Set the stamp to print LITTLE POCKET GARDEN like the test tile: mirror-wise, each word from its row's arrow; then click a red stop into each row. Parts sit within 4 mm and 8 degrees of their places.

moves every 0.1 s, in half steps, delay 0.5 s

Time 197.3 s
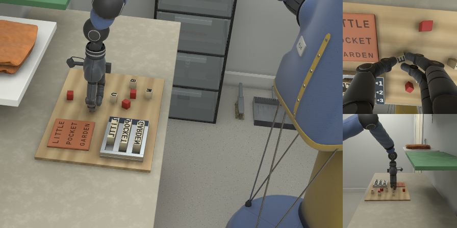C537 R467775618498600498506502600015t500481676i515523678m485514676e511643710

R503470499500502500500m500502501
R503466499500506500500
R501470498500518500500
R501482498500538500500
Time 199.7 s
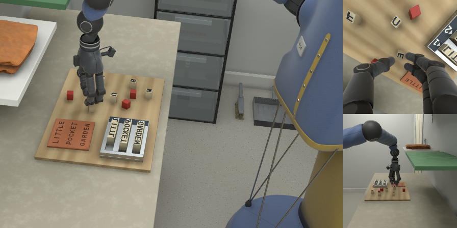C537 R463769618500600500540500408024t500476676i515523678m485522678e506660715

R500498500
hold
hold
R504504499
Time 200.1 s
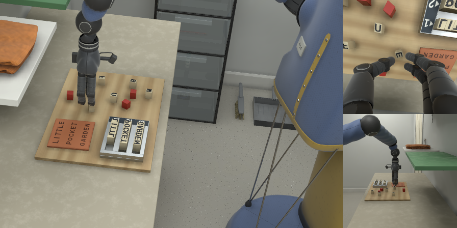C537 R463769618500600500497500400024t500476676i515523678m485522678e508652712

R504512501500502500500
R504518501
R502520501
R502518501
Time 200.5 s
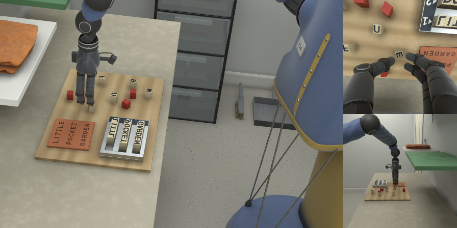C537 R462769618500600500494500400024t500476676i515523678m485522678e508650712

R503514499
R503506499
hold
hold
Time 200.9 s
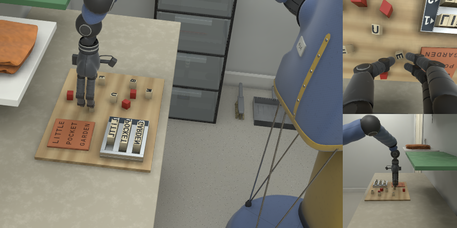C537 R463772618500600500493500400024t500476676i515523678m485522678e508652712

Rt500503501i500495500m500496500
Rt500504501m500495500
Rt500504500i500494500m500495500
Ri500498499m500498499
